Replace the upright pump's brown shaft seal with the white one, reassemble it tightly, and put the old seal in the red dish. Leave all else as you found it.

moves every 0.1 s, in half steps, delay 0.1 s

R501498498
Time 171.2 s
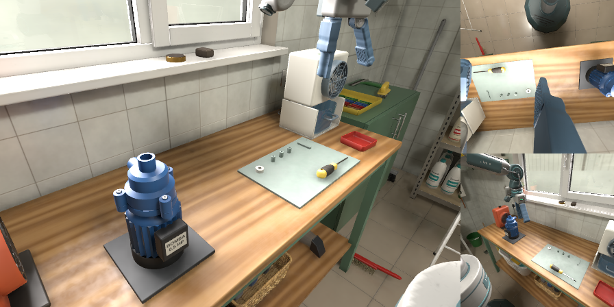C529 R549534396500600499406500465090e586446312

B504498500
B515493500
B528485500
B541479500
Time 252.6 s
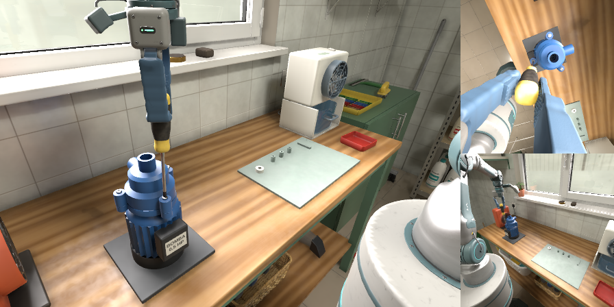C529 R472543356500600500488500599028e561451338

R496502499500460500500
R489502499500428500500
R483502499502400499500
R482502495501384502500
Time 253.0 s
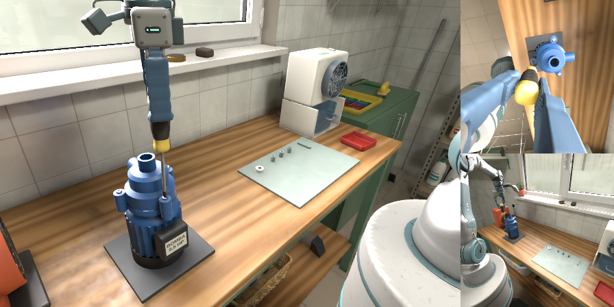C529 R470543356501600500461501592028e560452338

R485500492501382502500
R488500487501382504500
R491500484501382504500
R492500481499382502500
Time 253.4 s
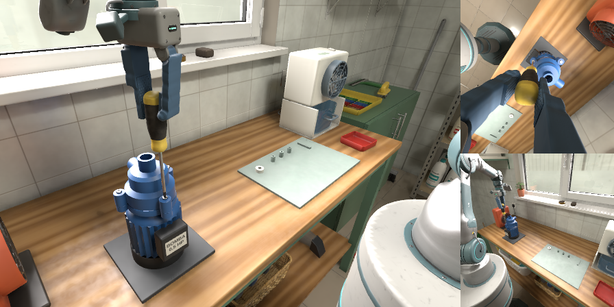C529 R466543355502600500405502532028e556453338

R496500480499382502500
R500500479499382502500
R506500479499382502500
R511500480499382502500
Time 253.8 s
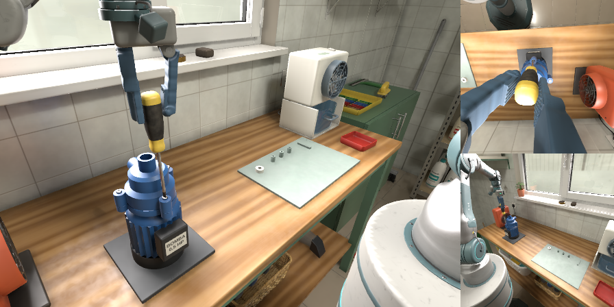C529 R465543351502600501414502450028e556453337

R513500481499382502500
R516500485498382501500
R517500489498382499500
R521500492498382499500
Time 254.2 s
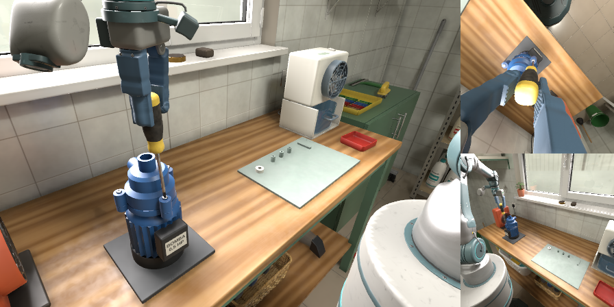C529 R467543348500600501481501402028e559452335

R522500496499382498500
R523500501500382500500
R523500506499382498500
R522500510501382498500
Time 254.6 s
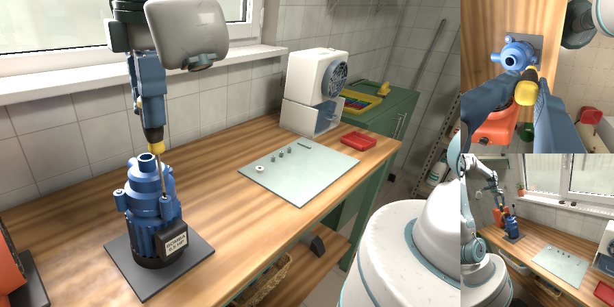C529 R471543347499600500562500421028e562451335

R518500511504382499500
R515500514504382499500
R509500518504382499500
R506500519504384499500
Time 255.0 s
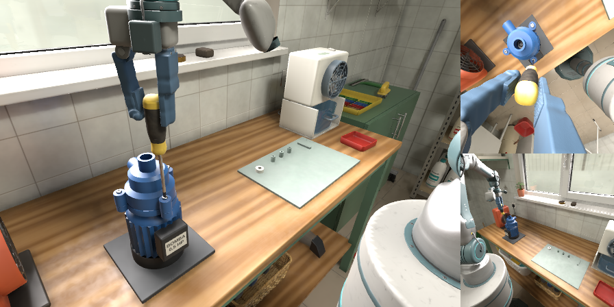C529 R474543350500600498600500495028e564450336

R502500520504384501500
R498500515505382503500
R495500512503390503500
R495500506502430501500
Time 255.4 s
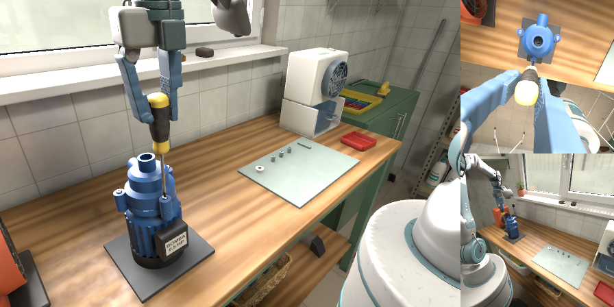C529 R474543354501600499562500578028e563450337

R498500501501472502500
hold
hold
R503494497501510502500
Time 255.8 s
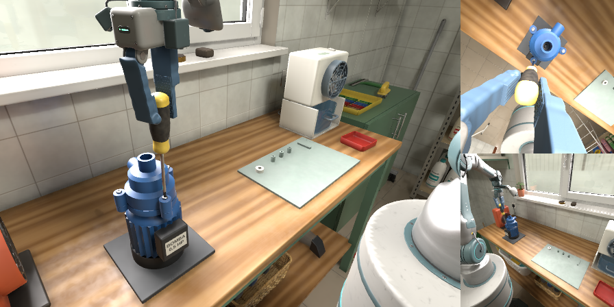C529 R473543355501600500544500590028e563450337

R505486494501526502500
R509486487501564502500
R513490480499600502500
R508496477499618502500
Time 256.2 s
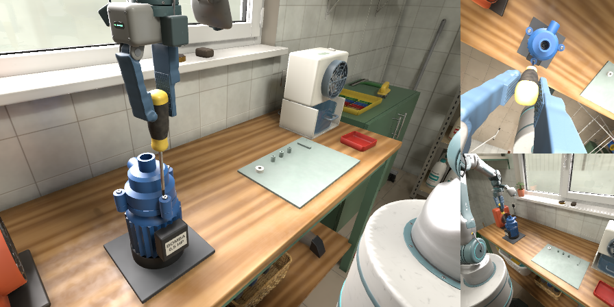C529 R474541353500600500570500571028e565450336

R500496477498622501500
R494498481498622501500
R491498484498624501500
R487496485498624501500
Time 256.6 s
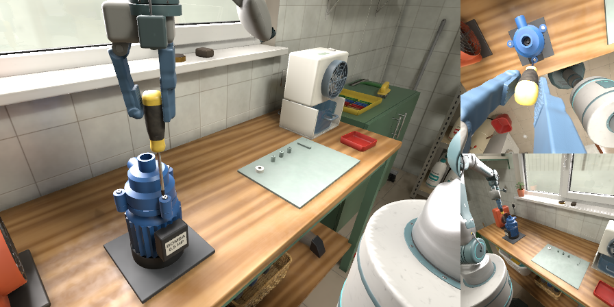C529 R474541349500600500600500502028e565450335

R484496488498624501500
R484498494498622501500
R483498499499622502500
R484496503499624502500
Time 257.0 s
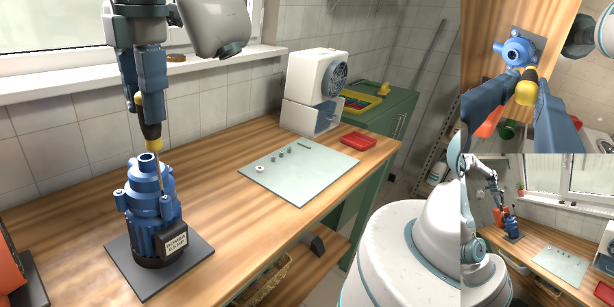C529 R470541347501600500564500423028e561451335

R485496506499624502500
R487496512499622502500
R490496515501622502500
R494496516501624502500
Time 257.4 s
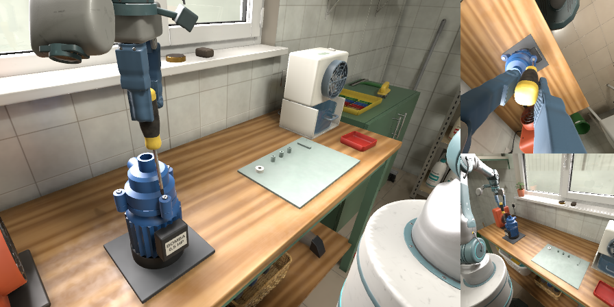C529 R466541349501600500480500402028e558452336

R499498517501624502500
R503498518501622502500
R508496519501622502500
R511496517501622502500
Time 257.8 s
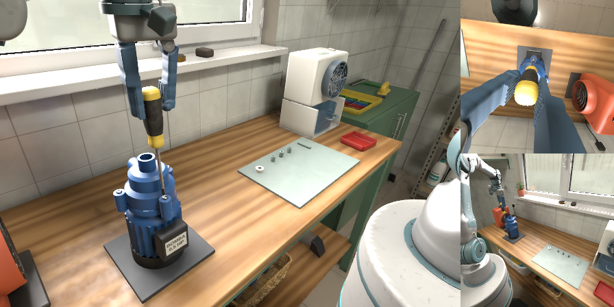C529 R465541353501600499411500454028e556453337

R515496514501620502500
R517498508502612501500
R515500502502596499500
R510498497502558499500
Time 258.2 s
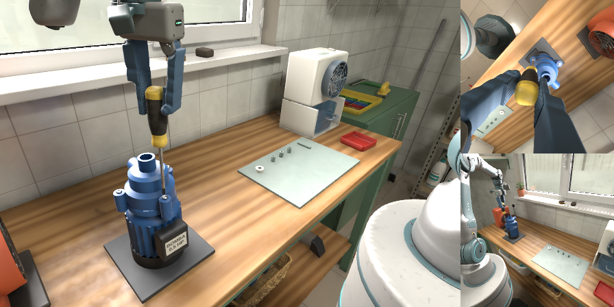C529 R467541356500600500407500538028e558452338

R504498499500522500500
hold
hold
R504502501500500500500
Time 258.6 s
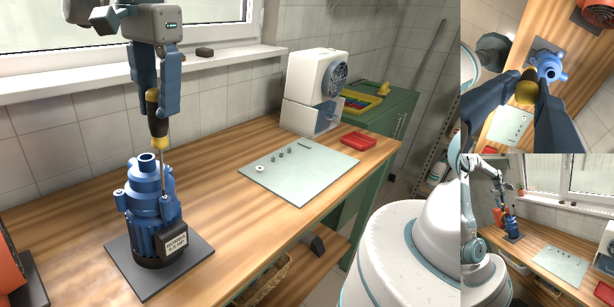C529 R468542356500600500420500561028e559452338

R506508500500498500500
R501506498500484500500
R494502495500464500500
R488500489500430500500
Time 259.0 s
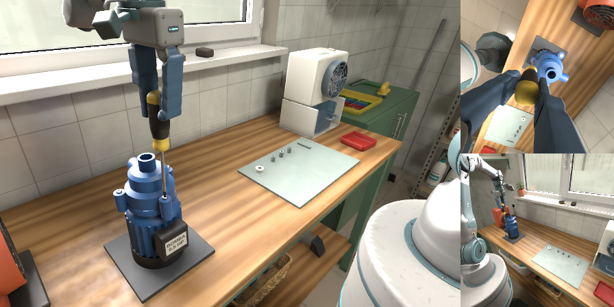C529 R468543356500600500418500557028e559452338

R487500485501398502500
R490500480501382502500
R494500479499380502500
R500500479499380502500
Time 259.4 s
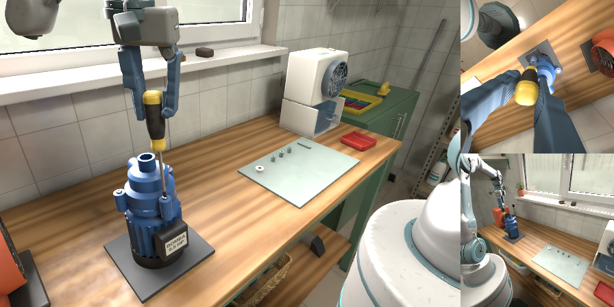C529 R466543354501600501400502496028e556453338

R504498478497380503500
R508498479498380501500
R513500480498380501500
R516500483498380501500
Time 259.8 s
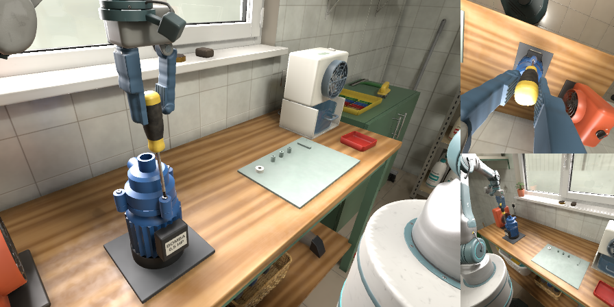C529 R466543350500600501438501421028e557453336

R519498488498382499500
R521498492498382499500
R524500495499380498500
R523500500501380498500
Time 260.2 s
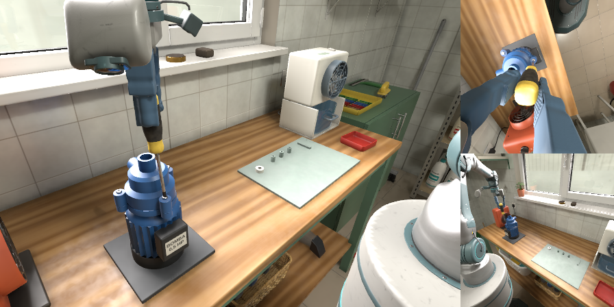C529 R469543347499600500520500402028e560451335

R522500504501382498500
R520500511501382498500
R519500513503380497500
R515500516504380499500
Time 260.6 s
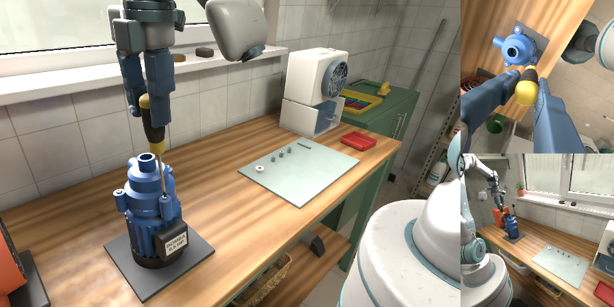C529 R473543348499600499588500452028e564450335

R511500517504382499500
R506500521504382499500
R502500520506382500500
R498500515504380501500
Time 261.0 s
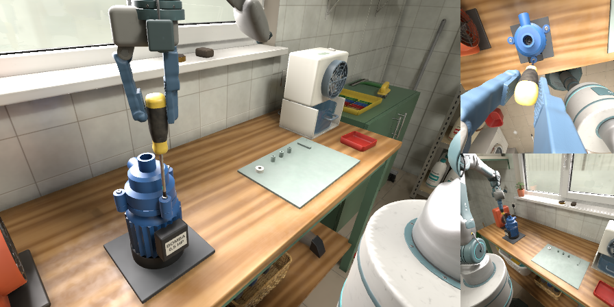C529 R475543352500600498593500536028e564450337

R495500512504388501500
R495500506502428501500
hold
hold
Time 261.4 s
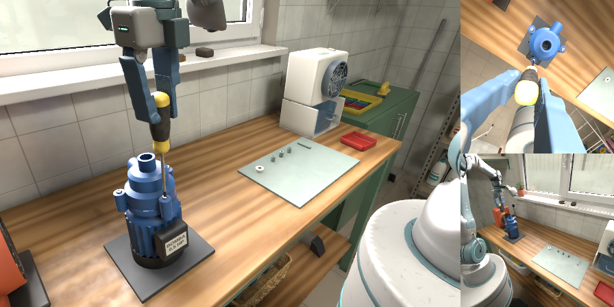C529 R474543354501600500545500589028e563450337

hold
R503492497501510502500
R505486494501526502500
R509486487501564502500
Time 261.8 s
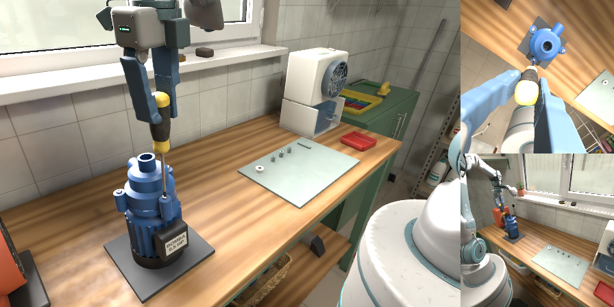C529 R474542354501600500546500589028e563450337

R511492480501600502500
R508496477498618501500
R500496477498622501500
R494496481498622501500
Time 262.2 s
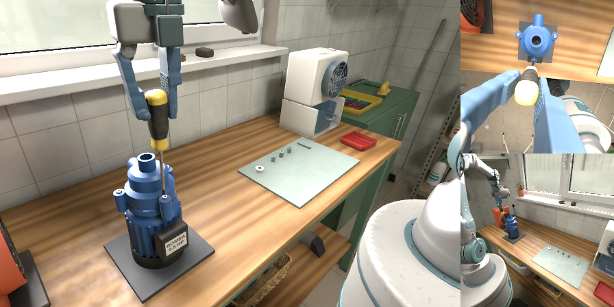C529 R475541351500600500589500545028e565449336

R491496482498622501500
R487496485498624501500
R485498490498624501500
R484498494498624501500
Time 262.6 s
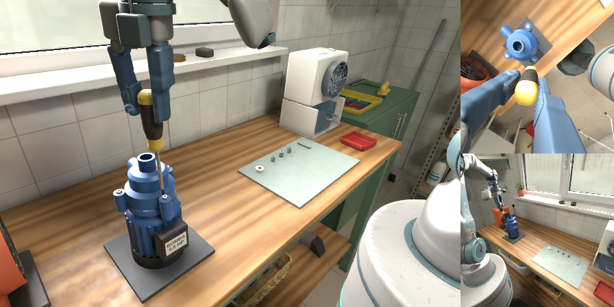C529 R472541348500600500591500459028e563450335

R483496499499622502500
R482496503499622502500
R483498507499622502500
R487498512501624502500
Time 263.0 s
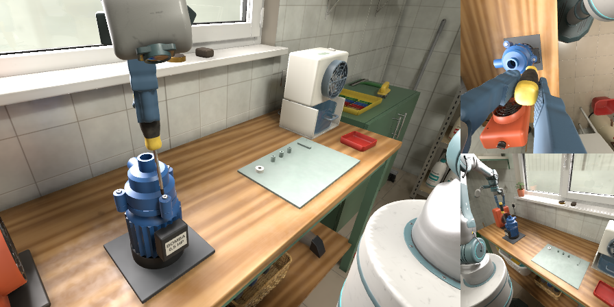C529 R467541348501600500514499401028e558452336

R492496515501624502500
R496496516501624502500
R499496519501622502500
R504498520501622502500
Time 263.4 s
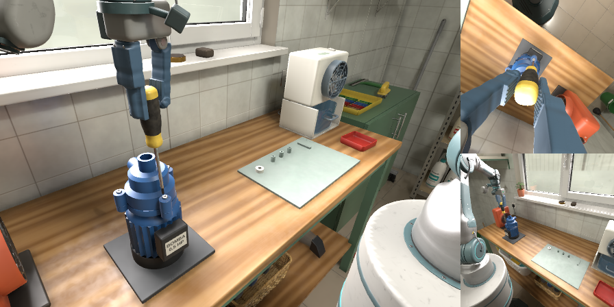C529 R465541351501600499440500420028e557453337

R506496519501622502500
R511496516501624502500
R514496513501622502500
R517498508502612501500
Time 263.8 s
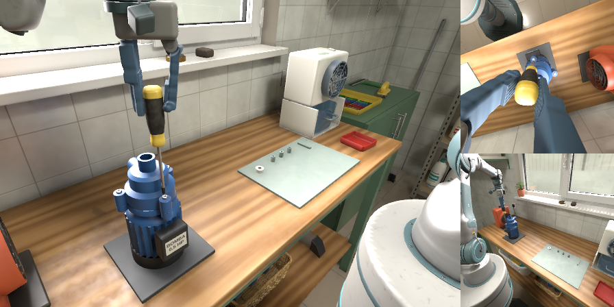C529 R466541355500600499400500497028e557453338

R516500504502594499500
R510500499502558499500
hold
R504496499500504500500
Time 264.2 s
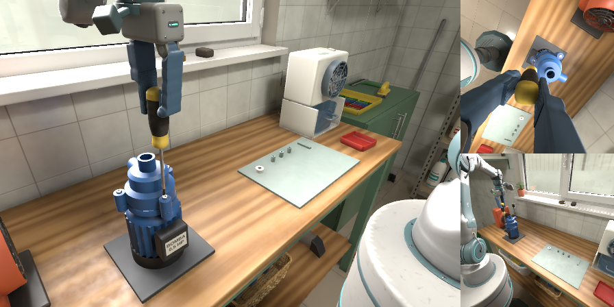C529 R468541356500600500420500560028e559452338

hold
R504498499
R504502499
R504508499500498500500
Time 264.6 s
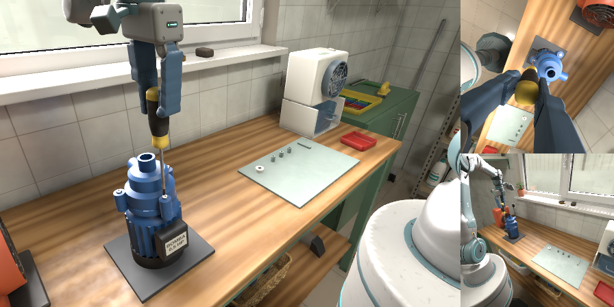C529 R468541356500600500421500561028e559452338

R499506498500484500500
R494502495500464500500
R489500491500428500500
R487500485501398502500
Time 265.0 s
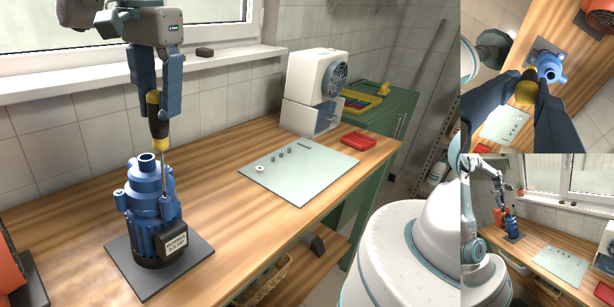C529 R468543356501600500414501551028e558453338

R490498480501384502500
R494498479499380502500
R500498479499380502500
R505498480497382503500
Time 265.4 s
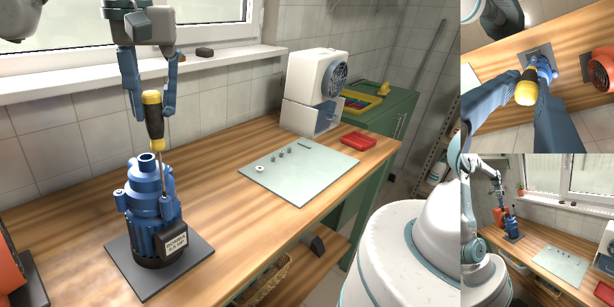C529 R465543353502600501403502474028e556453337

R508498479496382501500
R511498480498380501500
R516498483498380499500
R519498486498382499500
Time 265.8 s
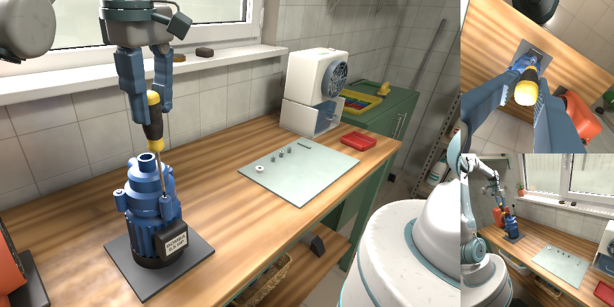C529 R466543349500600501457501410028e558452336

R522498491498382499500
R524498495499380498500
R523498500499380498500
R522498504501382498500
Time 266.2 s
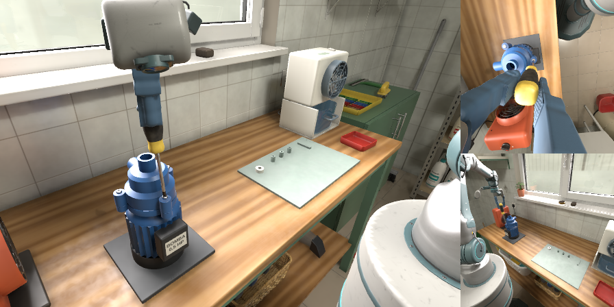C529 R470543347499600500541501409028e562451335

R519500509501382498500
R518500511503382497500
R515500514504380499500
R511500517504380499500
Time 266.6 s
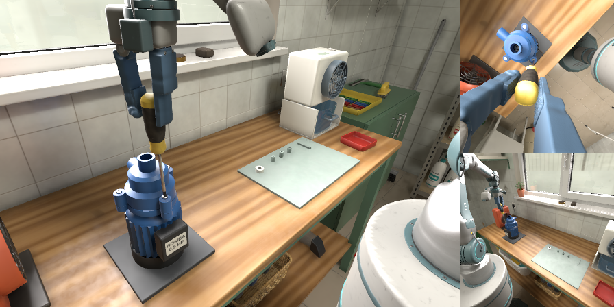C529 R474542349499600499596500472028e564450336

R506500521504382499500
R502500520504382501500
R499500517504380501500
R495500512504388501500
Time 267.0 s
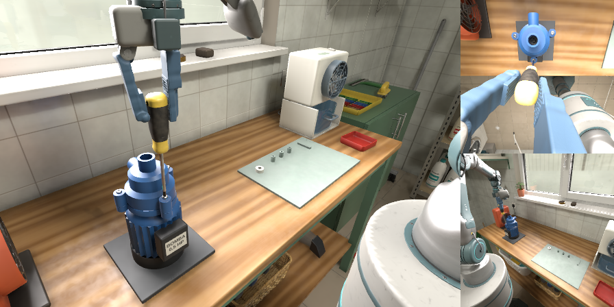C529 R475542353501600498577501563028e564450337

R495500506502428501500
hold
R501500498501496504500
hold
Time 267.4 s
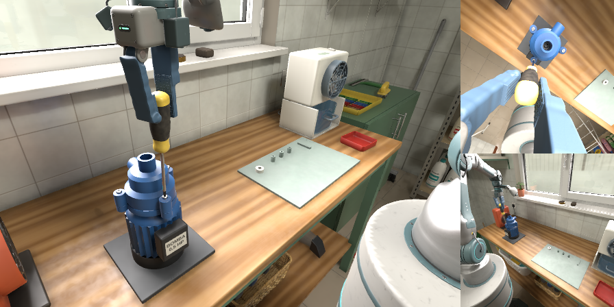C529 R474542355501600499544500590028e563450337

hold
R501492498501510502500
R503486495501526502500
R509486487501564502500
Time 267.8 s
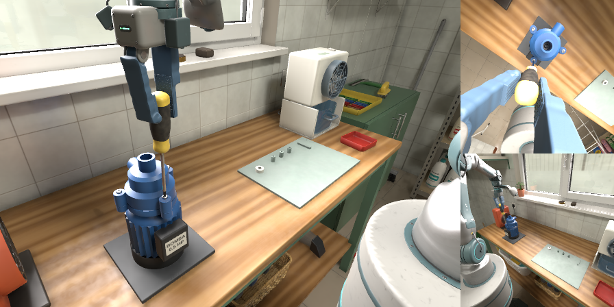C529 R474542354501600500548500588028e563450337

R513492480501600502500
R508496477498620501500
R500496477498622501500
R494496481498622501500
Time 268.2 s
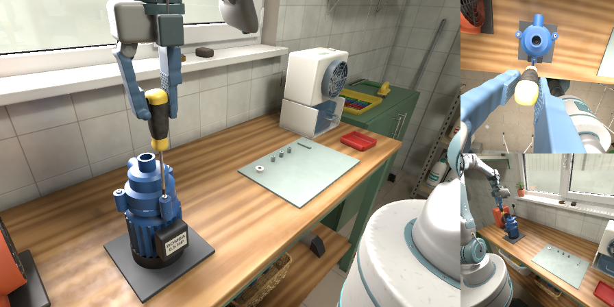C529 R475541351500600500589500545028e565449336

R491496482498624501500
R487496485498624501500
R485498490498624501500
R482498495498622501500
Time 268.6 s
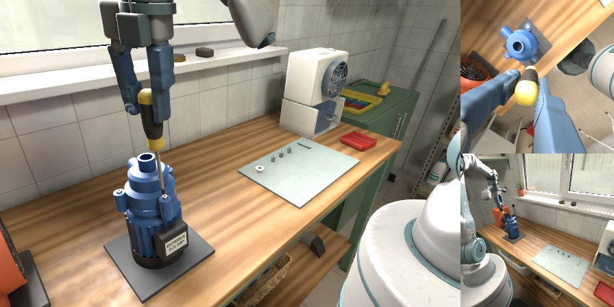C529 R472541347500600500586500448028e562450335

R481496499499622502500
R484496503499622502500
R485498506499624502500
R489496512499624502500
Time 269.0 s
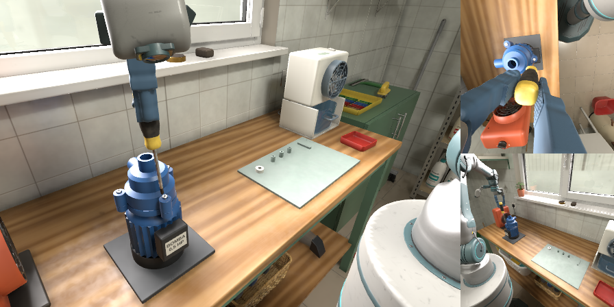C529 R468541348501600500525500403028e559452335

R490496515501624502500
R495496518501622502500
R499498517501622502500
R503496518501622502500
